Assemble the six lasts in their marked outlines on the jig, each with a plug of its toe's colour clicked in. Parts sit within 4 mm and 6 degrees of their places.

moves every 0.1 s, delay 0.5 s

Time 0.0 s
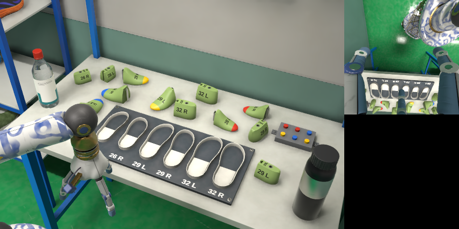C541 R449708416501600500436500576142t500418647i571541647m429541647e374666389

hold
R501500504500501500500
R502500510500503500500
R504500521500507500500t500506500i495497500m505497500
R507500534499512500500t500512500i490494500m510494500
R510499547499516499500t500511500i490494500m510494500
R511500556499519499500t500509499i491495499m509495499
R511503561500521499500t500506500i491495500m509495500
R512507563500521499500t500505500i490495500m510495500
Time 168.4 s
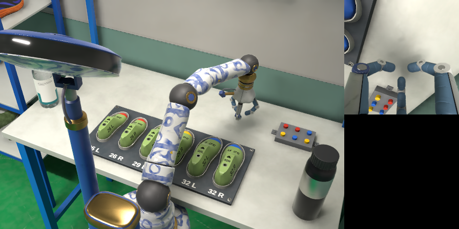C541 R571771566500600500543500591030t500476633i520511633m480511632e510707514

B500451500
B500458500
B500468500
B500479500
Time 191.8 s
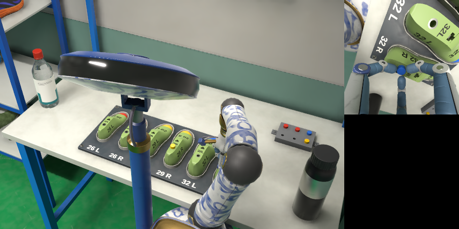C541 R546762490500600501543499590023t500480631i517509631m483510631e541678411

R556500530
R557499530
R558499530501500499500
R559500531
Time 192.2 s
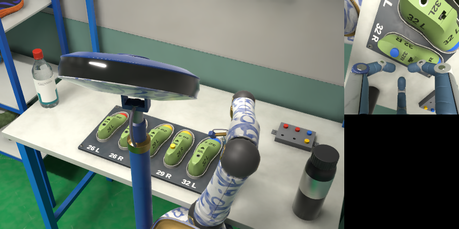C541 R557758496500600500543500590029t500477632i520511632m481511632e541677416

R560501531
R559501530
R558502530
R558505530
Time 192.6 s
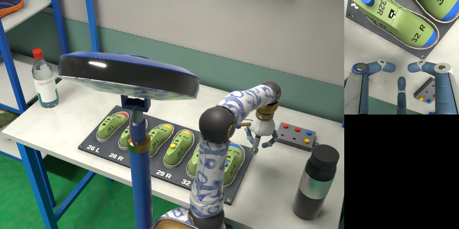C541 R580758508500600500543501590029t500477632i520511632m481512632e529675445

R557510530
R553520526
R545528522
R531526516
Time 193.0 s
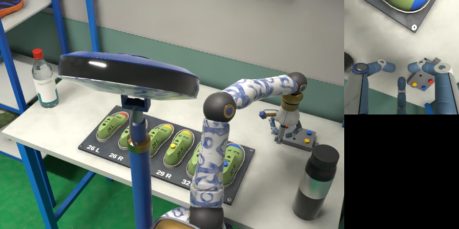C541 R605758521500600499543501590029t500477632i520511632m481512632e534687475

R519518510
R509509505
hold
hold
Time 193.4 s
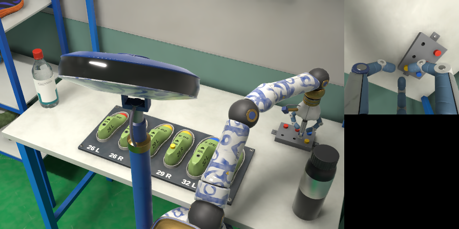C541 R627764532500600499542501591029t500477632i520511632m480512632e556704489

hold
hold
R501505500
R501510500
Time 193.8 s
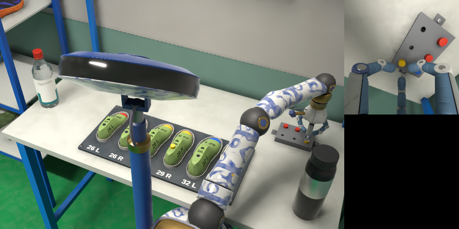C541 R634771536500600500543500590029t500477632i520511632m480512632e567715491

R501514501
R501516501
R501516500
R500514500
R500509500
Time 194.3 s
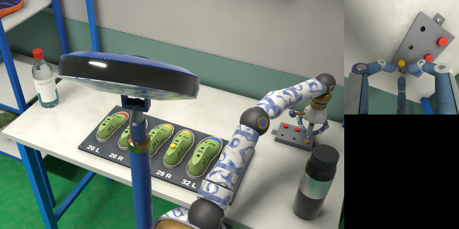C541 R634771536500600500543500590029t500477632i520511632m480512632e567715491

R500506500
hold
hold
hold
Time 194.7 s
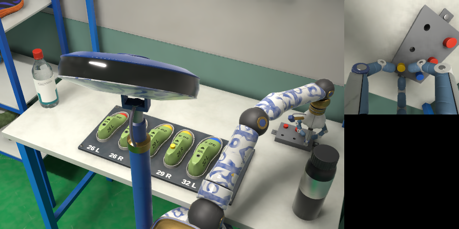C541 R635777536500600500543500590029t500477632i520511632m480512632e566716492

Rt500506500i496498500m504498500
hold
Ri496498500m504498500
Rt500503500i496498500m504497500
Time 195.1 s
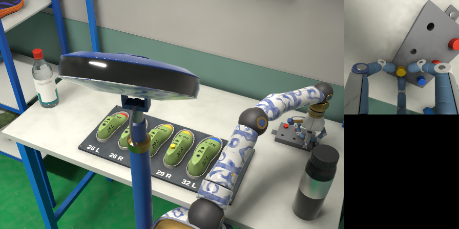C541 R635781537500600500543500590029t500477632i520511632m480512632e566716493

Rt500503500i496498500m504497500
Rt500498500i496497500m504497500
Ri498499500m499500500
Rt500502499i497498498m503498498
Rt500506497i494497495m506497495
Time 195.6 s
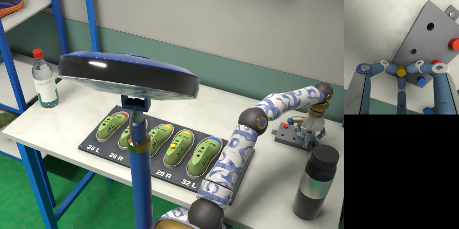C541 R635781537500600500543500590021t500483632i516510632m484510632e566716493

hold
hold
Ri495498497m505497497
hold
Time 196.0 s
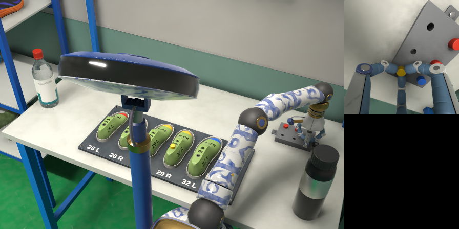C541 R635780537500600500543500590016t500482633i514508633m486508633e566716493

hold
R500493500
R499485499e500499501
R496471499
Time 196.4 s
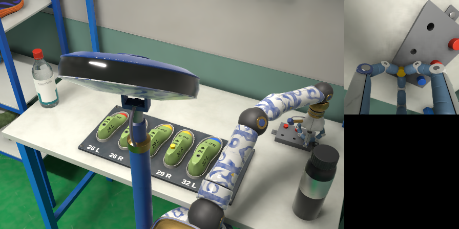C541 R635781537500600500543500590014t500484632i513507631m487507631e566716493

R491461500
R479456498
R466458497t500504498i495497497m507497497
R451467497t500505497i494496496m508496495
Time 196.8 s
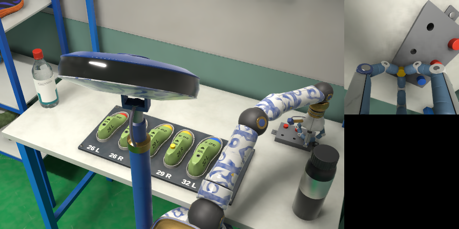C541 R635780537500600500543500590014t500484632i512507631m487507632e566716493

R442479496t500506497i493496496
R436490495e444466485
R436497494
R436501495
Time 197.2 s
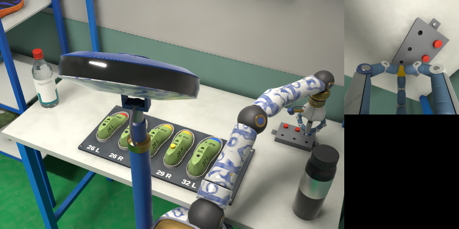C541 R631765536500600501543499590014t500484632i512507631m487507632e563711491

R436501495
R435500495
R435500495e470483468
R436500495498499501500
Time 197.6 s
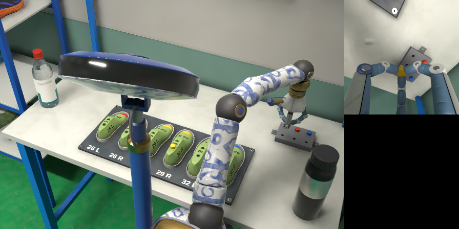C541 R608755535500600501543499590014t500485632i513507632m487508632e542696485

R436500495
R437500495499500500500
R436500495
R435500496
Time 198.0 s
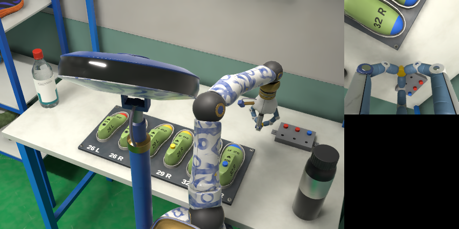C541 R581755532501600501543499590014t500485632i513507632m487508632e525685473

R436500496
R437500495
R436500495i492497495
R436500496
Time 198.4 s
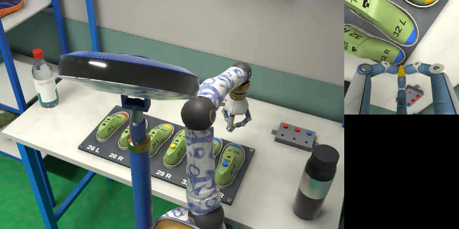C541 R554755530501600500542500591014t500485632i513507632m487508632e517679458

R437500496e484502498
R437500496
R438500496
R444499496
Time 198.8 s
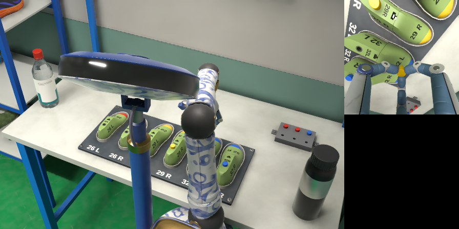C541 R527755528501600500542500591014t500485632i513507632m487508632e517677449

R452499497
R466500498
R480500499
R491500499
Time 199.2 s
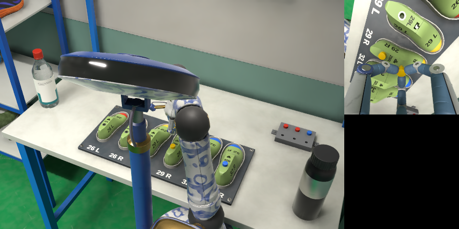C541 R503755526501600500542500591014t500485632i513508632m487508632e511677447

R497500499500500500500
R500500500
hold
hold
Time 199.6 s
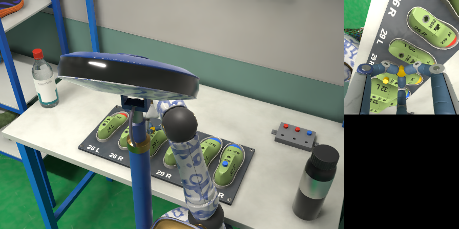C541 R479755525501600500542500591014t500485632i513508632m487508632e504679448

hold
R499510499
R498519499
R499518500
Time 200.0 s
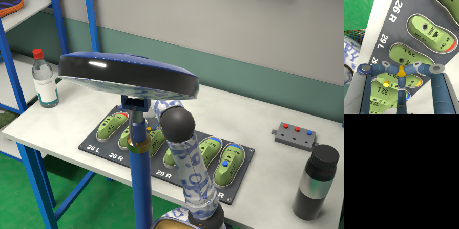C541 R477755524500600500542500591014t500485632i513508632m487508632e503679448

R500511500
R500508500
R500508500
R500508500
R500507500
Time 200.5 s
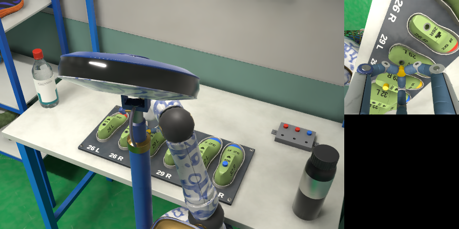C541 R476759524500600500542500591014t500485632i513508632m487508632e502680449

R500504500i492498496m509496495
hold
hold
R500502500t500507496i490496494m511494493
